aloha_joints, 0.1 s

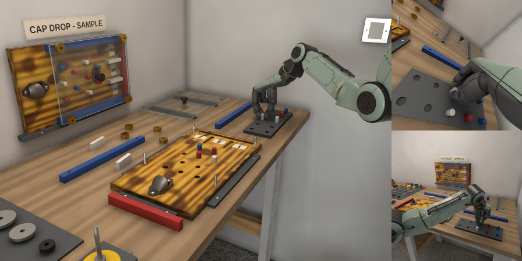R joints 1 13 93 18 -73 -30, 646 64 36, 0 0 -100, 88 48 0, 5, tips 20 43 149, 31 69 150, 8 64 150, -14 48 80. Torso joints 741. Base. Camera -375 684 455, 87 -30 -39, -32 -95 0
[0.026, 0.228, 1.620, 0.321, -1.282, -0.524, 0.04, 0.020, 0.043, 0.149, 0.031, 0.069, 0.150, 0.008, 0.064, 0.150, -0.014, 0.048, 0.080, 0.741, 0.000, 0.000, 0.000]

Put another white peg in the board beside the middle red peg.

[0.026, 0.232, 1.641, 0.319, -1.306, -0.515, 0.00, 0.020, 0.049, 0.147, 0.030, 0.067, 0.149, 0.008, 0.064, 0.149, -0.014, 0.048, 0.077, 0.741, 0.000, 0.000, 0.000]
